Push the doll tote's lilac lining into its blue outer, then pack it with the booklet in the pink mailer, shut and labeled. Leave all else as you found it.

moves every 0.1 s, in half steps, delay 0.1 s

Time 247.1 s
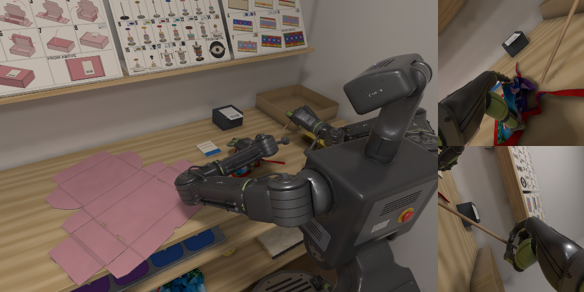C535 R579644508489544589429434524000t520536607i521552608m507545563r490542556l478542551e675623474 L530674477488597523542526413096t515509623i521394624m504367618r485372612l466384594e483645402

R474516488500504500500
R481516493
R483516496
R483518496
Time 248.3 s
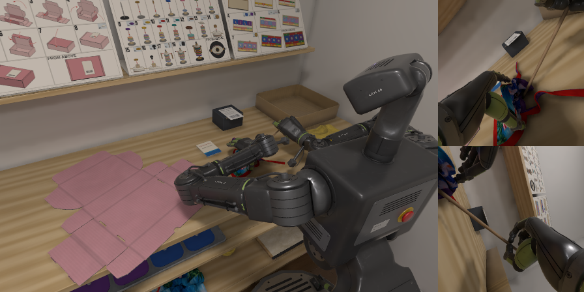C535 R569654506492544589430434526000t520536607i521552608m507545563r490542556l478542551e663630477 L530674477488597523542526413096t515509623i521394624m504367618r485372612l466384594e483645402

hold
R503494500
R507490502
R512482505
R516478507
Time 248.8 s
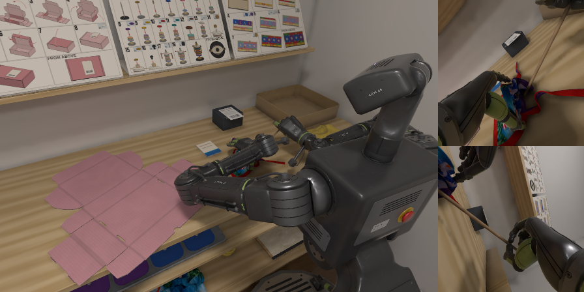C535 R570653506492544589430434526000t520536607i521552608m507545563r490542556l478542551e664630477 L530674477488597523542526413096t515509623i521394624m504367618r485372612l466384594e483645402

R519476510
R522476513 L500500497
R525474518498500501500 L500492497
R529474522494500502500 L499484498
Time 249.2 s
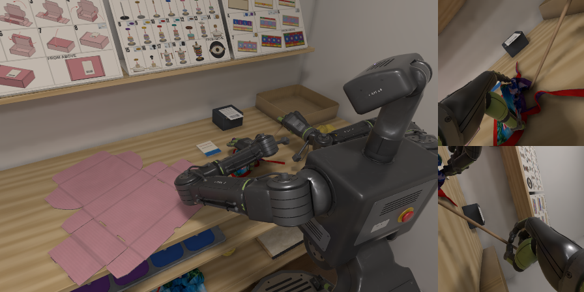C535 R575648510492544589430434526000t520536607i521552608m507545563r490542556l478542551e671625475 L530674477488597523542526413096t515509623i521394624m504367618r485372612l466384594e483645402

R532476525493500504500e538472486 L500470497
R530480530493498504500 L499462496
R525486539493498504500 L492460494497500497500
R519494547491500502500 L483462489491500495500
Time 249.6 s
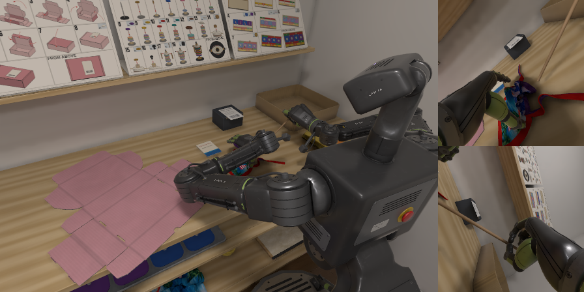C535 R581644516490549587431434529000t520536607i521552608m507545563r490542556l478542551e679620472 L530668477488597523542526413096t515508623i521394624m504367618r485372612l466384594e482642403

R514500554490500501500 L469464485484498493500
R511502556488498502500 L462470480480498488500e477470485
R511504556488498502500 L466478481481500490500e479474484
R511504556488498502500 L477484485486500493500e485482489
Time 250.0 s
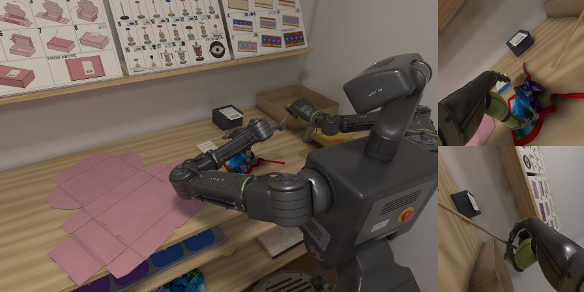C535 R584645529489556582432436534000t520536607i521552608m507545563r490542556l478542551e682618471 L524661473495599511544512411096t515507623i521394624m504367618r485372612l466384594e478636400

R511504556490498503500 L488490492
R511502551491498502500
R508502538493498501500
R504500523496500501500
